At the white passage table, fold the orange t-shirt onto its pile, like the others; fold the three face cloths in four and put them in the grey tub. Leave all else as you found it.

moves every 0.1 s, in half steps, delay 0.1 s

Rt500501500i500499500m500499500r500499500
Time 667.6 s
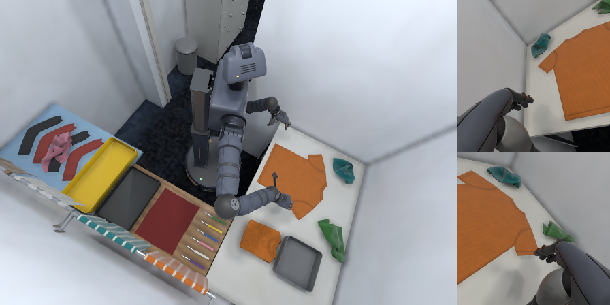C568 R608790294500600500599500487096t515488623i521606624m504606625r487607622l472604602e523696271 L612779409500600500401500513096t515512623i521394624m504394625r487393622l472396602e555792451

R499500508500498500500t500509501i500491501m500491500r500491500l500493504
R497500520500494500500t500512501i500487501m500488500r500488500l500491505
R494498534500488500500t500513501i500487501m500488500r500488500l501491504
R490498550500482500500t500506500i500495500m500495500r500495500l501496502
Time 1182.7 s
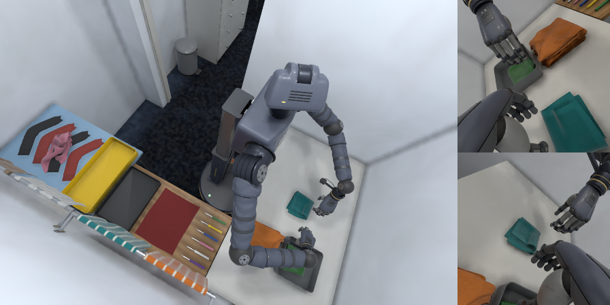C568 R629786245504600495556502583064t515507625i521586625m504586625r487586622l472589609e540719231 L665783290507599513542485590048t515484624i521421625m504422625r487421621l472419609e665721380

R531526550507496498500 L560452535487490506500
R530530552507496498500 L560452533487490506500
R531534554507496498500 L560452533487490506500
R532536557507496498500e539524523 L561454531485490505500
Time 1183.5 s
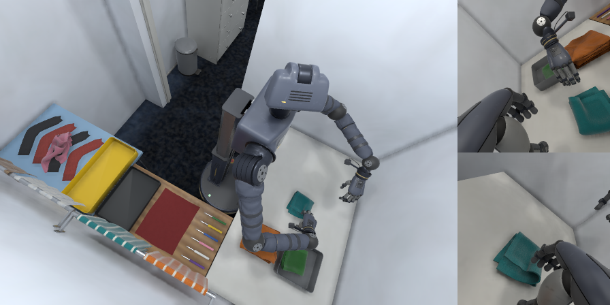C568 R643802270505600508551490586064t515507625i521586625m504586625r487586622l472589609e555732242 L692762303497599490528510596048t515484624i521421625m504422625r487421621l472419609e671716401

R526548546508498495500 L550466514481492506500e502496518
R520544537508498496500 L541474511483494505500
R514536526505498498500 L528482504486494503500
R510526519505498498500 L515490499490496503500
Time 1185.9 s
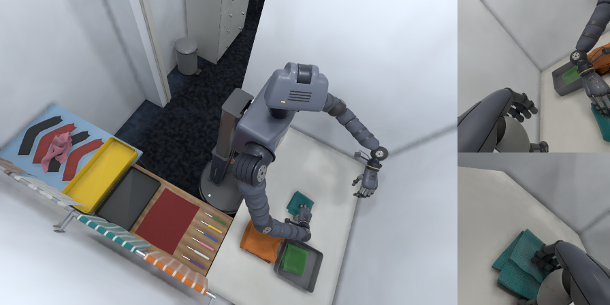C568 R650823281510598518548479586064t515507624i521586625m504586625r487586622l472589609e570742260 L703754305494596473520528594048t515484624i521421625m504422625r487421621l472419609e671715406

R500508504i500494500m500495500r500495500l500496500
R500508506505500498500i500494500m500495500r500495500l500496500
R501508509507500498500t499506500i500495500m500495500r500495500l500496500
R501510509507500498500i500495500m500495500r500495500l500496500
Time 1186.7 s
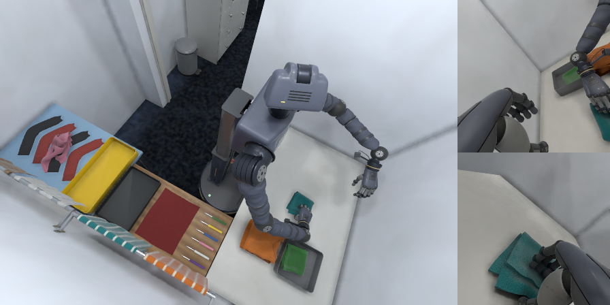C568 R651823282513596523547474584048t515511624i521574625m504574625r488573622l473577609e571742261 L703754305494596473520528594048t515484624i521421625m504422625r487421621l472419609e671715406

R499510508508500496500t500506500i500496500m500495500r500495500l500496500
R501510509508500496500t500506500i500496500m500495500r500495500l500496500
R501510509510500495500t500506501i500496500m500495500r500495500l500496500
R499510508510500495500i500496500m500495500r500495500l500495500
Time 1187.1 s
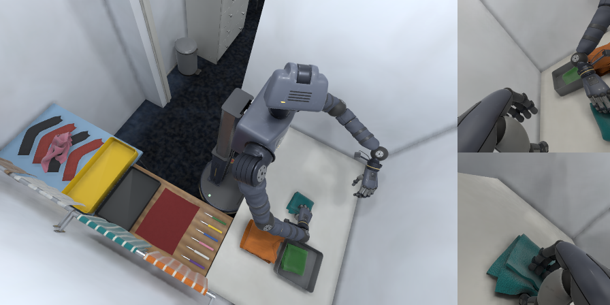C568 R651823283515595527547469583037t515516624i521569625m504569625r488567622l473572609e572743263 L703754305494596473520528594048t515484624i521421625m504422625r487421621l472419609e671715406

R499510508508498495500t500505501i500496500m500495500r500495500l500495500
R499510508508498496500t500505500i500495500m500494500r500495500l500495500
R501510509507500498500t500505500i500495500m500494500r500495500l500495500 L503502499
R501510509t500505500i500495500m500494499r500495500l500495500
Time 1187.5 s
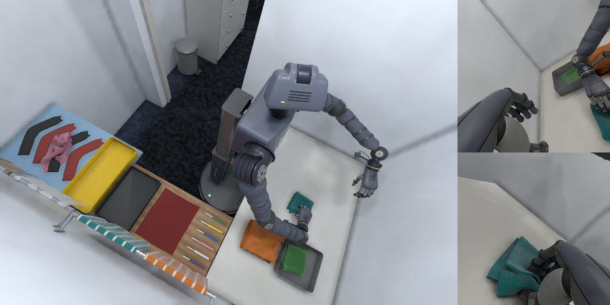C568 R652823284518593532545464581026t515523624i521564625m504563626r488561622l473565609e574743264 L703754305494596473520528594048t515484624i521421625m504422625r487421621l472419609e671715406

R501508509t500504500i500495500m500494499r500494500l500495500
R501508509t500504500i500495500m500494499r500494500l500495500
Rt499505500i500494500m500494500r500494500l500495500
R500506506i500494500m500495500r500494500l500495500
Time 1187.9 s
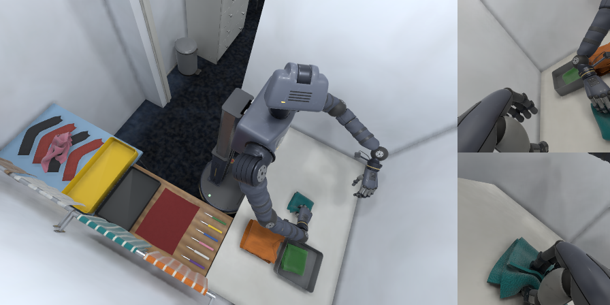C568 R652823285518593533545462581015t516528624i521558626m504557626r487554622l473559609e575743266 L703754305494596473520528594048t515484624i521421625m504422625r487421621l472419609e671715406

R500506506t500506500i500494500m500494500r500494499l500494500
R500508506t500502500i500493499m500494499r500495499l500494500
Ri500492498m500493499l500494500
Rt500506499i500494498m500495499
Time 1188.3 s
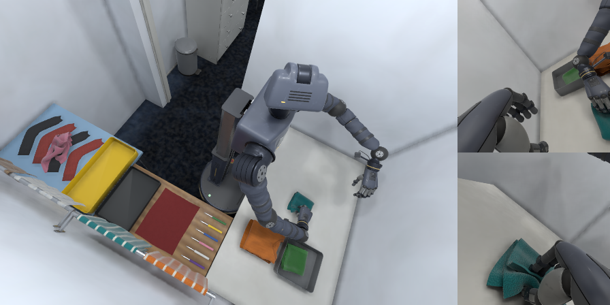C568 R653823286518592533545462581011t515526625i521553626m504553626r487549622l473552610e575743266 L703754305494596473520528594048t515484624i521421625m504422625r487421621l472419609e671715406

Rt502524494i499489496m500494497
R497510501t504541484i497480491m501490494
Rt507551473i496473486m501486492
Rm501485492
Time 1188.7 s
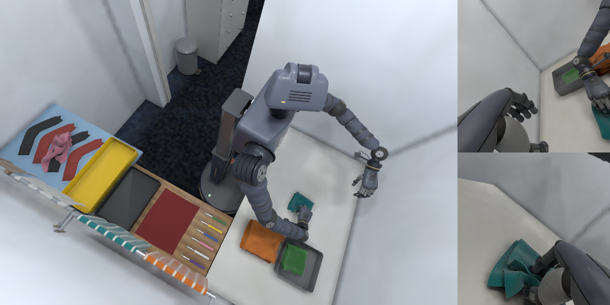C568 R653823286518592533545462581006t516530625i522551626m504552626r487548622l473549610e575743266 L703754305494596473520528594048t515484624i521421625m504422625r487421621l472419609e671715406

Rt506548473i496472485
Rt506548473m500484492
hold
Ri496471484m501484491
Rt507549472m502484491
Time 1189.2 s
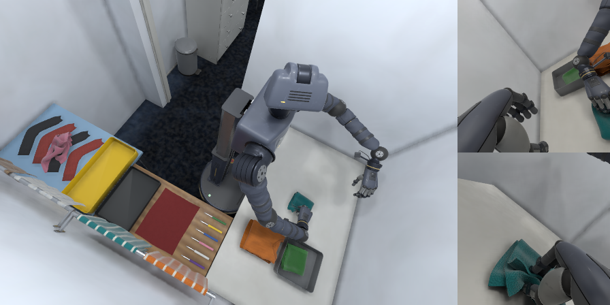C568 R653823286519592534545462581004t515532625i521551626m503551626r487548622l473549610e575743266 L703754305494596473520528594048t515484624i521421625m504422625r487421621l472419609e671715406

hold
R497504501
R497500501
R497492501
R497484501
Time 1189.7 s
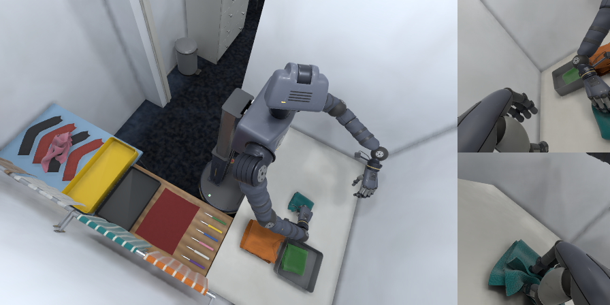C568 R653822286518592533545462581004t516532625i522551626m505551626r487548622l473549610e574743266 L703754305494596473520528594048t515484624i521421625m504422625r487421621l472419609e671715406

R499478502497500501500
R501472503495502502500
R500470504495502502500e477494475
R500472506495502502500
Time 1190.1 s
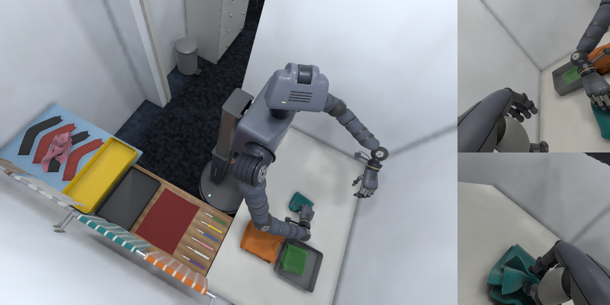C568 R653817287517594531546465581004t516532625i522551626m505551626r487548622l473549610e569743262 L704754305494596473520528594048t515484624i521421625m504422625r487421621l472419609e671715406

R502474505495502502500
R502478505497500503500
R501482503
R501488503497500501500
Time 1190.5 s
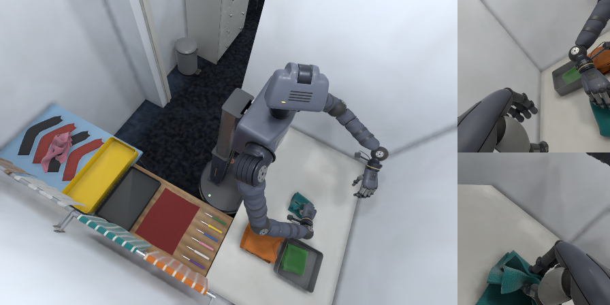C568 R653812288516595528547468582004t516532625i522551626m505551626r487548622l473549610e566742258 L703754305494596473520528594048t515484624i521421625m504422625r487421621l472419609e671715406

hold
R500498500
hold
hold
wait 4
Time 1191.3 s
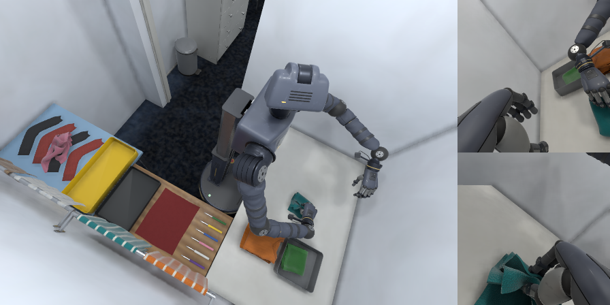C568 R653811288516595527548469582004t516532625i522551626m505551626r487548622l473549610e565742257 L703754305494596473520528594048t515484624i521421625m504422625r487421621l472419609e671715406

R498502499
hold
R500500500
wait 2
R498502499
R499506497
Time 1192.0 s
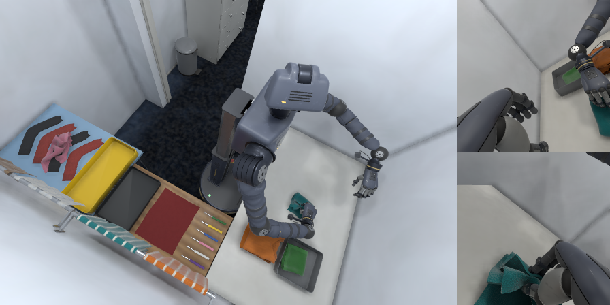C568 R653811288516595527547469582004t516532625i522551626m505551626r487548622l473549610e565742257 L704754305494596473520528594048t515484624i521421625m504422625r487421621l472419609e671715406

R497512497
R498514495
R496518492
R498518493500498500500
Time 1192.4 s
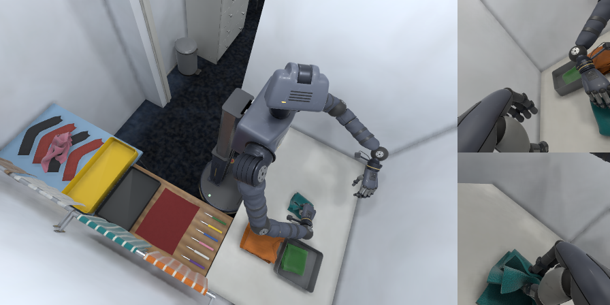C568 R653814287516595527548469582004t516532625i522551626m505551626r487548622l473549610e566742258 L703754305494596473520528594048t515484624i521421625m504422625r487421621l472419609e671715406

R498518495
R498514495
R498512495
R499508497
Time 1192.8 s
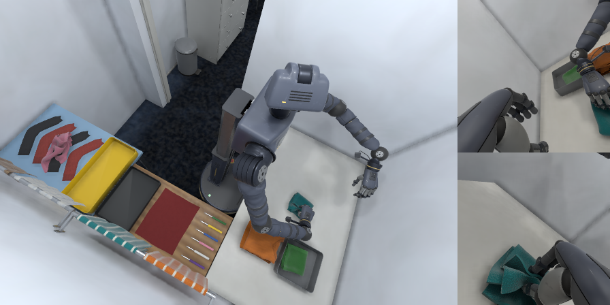C568 R652817286515595527547469583004t516532625i522551626m505551626r487548622l473549610e568742260 L704754305494596473520528594048t515484624i521421625m504422625r487421621l472419609e671715406

hold
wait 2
R499500497500498500500t506547474i496472485
R498500495t503533485i498486493m500497496r499510502l496510502
R498500495t500500499i500515501m499521501r499528503l496528503
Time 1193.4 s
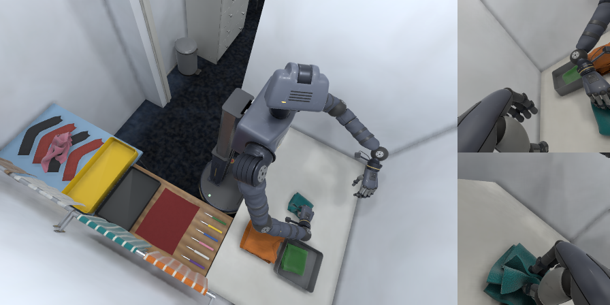C568 R652818285515595528546468583004t516532625i522551626m505551626r487548622l473549610e569742261 L703754305494596473520528594048t515484624i521421625m504422625r487421621l472419609e671715406

R498500495t499473500i500537500m499533500r498539500l500535500
R498498495t499466500i499535498m500533498r501526498
R498498495i498525497m500520498r502511498l502514497
R496500494t500490499i499508499r502507499l501509497
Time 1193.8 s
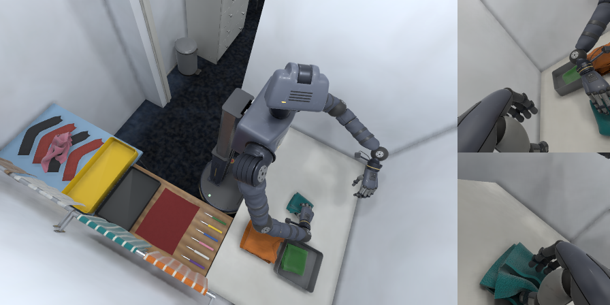C568 R652818284515595528546468583055t515512625i522583627m504582626r486584623l471583611e569742260 L703754305494596473520528594048t515484624i521421625m504422625r487421621l472419609e671715406

R496500494t500499500l501507498
R496498494i500499500r500504499
R498498495t500501500i500499500
R498498495
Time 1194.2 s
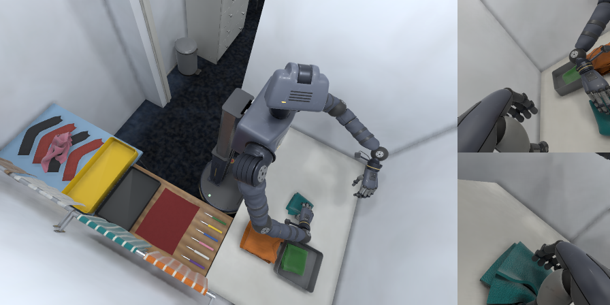C568 R651818283515595528546468583073t515502624i521591625m504590625r487590622l473591608e568742260 L704754305494596473520528594048t515484624i521421625m504422625r487421621l472419609e671715406

R496498492
R496500492
R496500494
R498498495
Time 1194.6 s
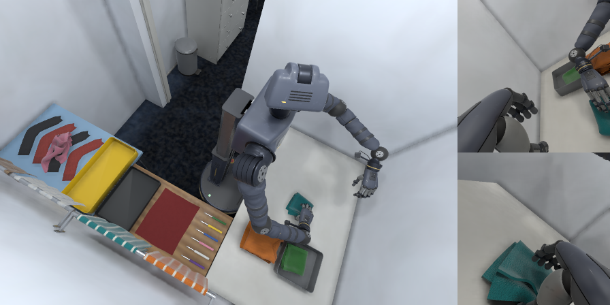C568 R650817281515595528546469583072t515503624i521591625m504590625r487591621l473592608e568742259 L703754305494596473520528594048t515484624i521421625m504422625r487421621l472419609e671715406

R496496494
R498496495
R497498497
R499498497
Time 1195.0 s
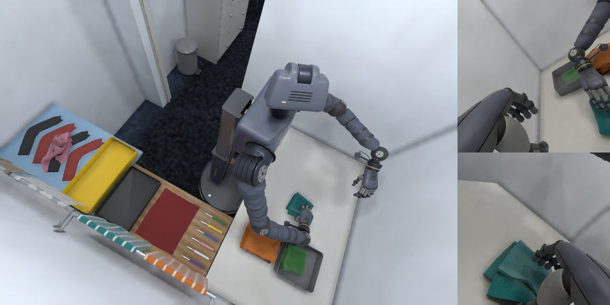C568 R649817280515595528546469583072t515503624i521591625m504590625r487591621l473592608e567742258 L703754305494596473520528594048t515484624i521421625m504422625r487421621l472419609e671715406

R498498499
R500496500
hold
hold
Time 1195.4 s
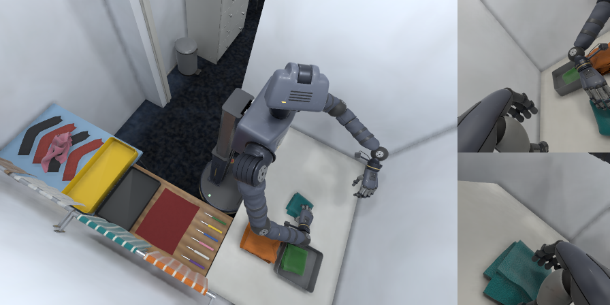C568 R649816280515595528546468583072t515503624i521591625m504590625r487591621l473592608e566742258 L704754305494596473520528594048t515484624i521421625m504422625r487421621l472419609e671715406

hold
R500502500497500501500t500494500i500506500m500506500r500506500l500505498
R500504500
R499508502497500503500
R499512502494500504500
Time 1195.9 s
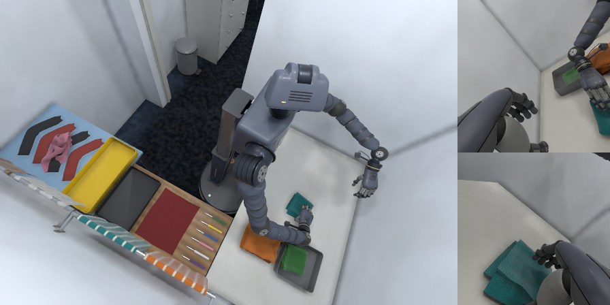C568 R649817280515595526546470583082t515498624i521595626m504595625r487595622l473596607e566742258 L703754305494596473520528594048t515484624i521421625m504422625r487421621l472419609e671715406

R501514503492500504500
R501514503492500504500
R501514503492500504500
R499516502495500502500
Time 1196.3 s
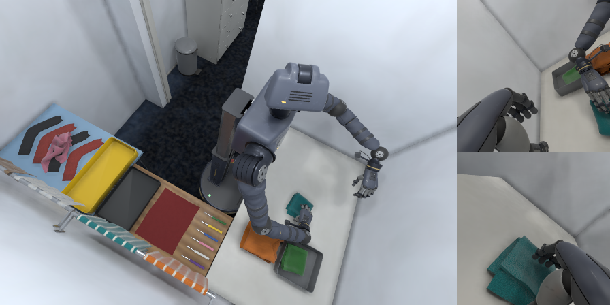C568 R649820280512597522547475585084t515497624i521596625m504596625r487596621l473597606e568742259 L703754305494596473520528594048t515484624i521421625m504422625r487421621l472419609e671715406

R499514502497500503500
R499512502497500503500
R501510503497500501500
R499510502
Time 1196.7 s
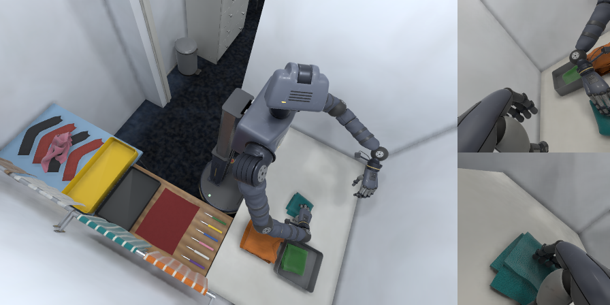C568 R649823280510598518548479585085t515497624i521596625m504596625r487596621l473597606e569742260 L703754305494596473520528594048t515484624i521421625m504422625r487421621l472419609e671715406

R498510499500500500500
Rt499502500
hold
hold
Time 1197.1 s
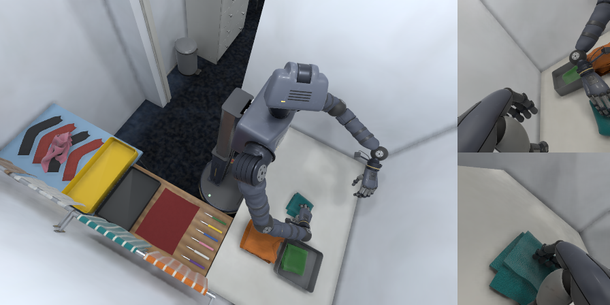C568 R650823280509598517548481586085t516496624i521596625m504596625r487596621l473597606e570741260 L703754305494596473520528594048t515484624i521421625m504422625r487421621l472419609e671715406

R499508504t499507500i500496500m500496500r500496500l500497501
R499508504503500497500i500495500m500495500r500495500l500496502
R500508506506500496500t499508501i500495500m500495500r500495500l500498501
R502508507t499508501i500495500m500495500r500495500l500495502
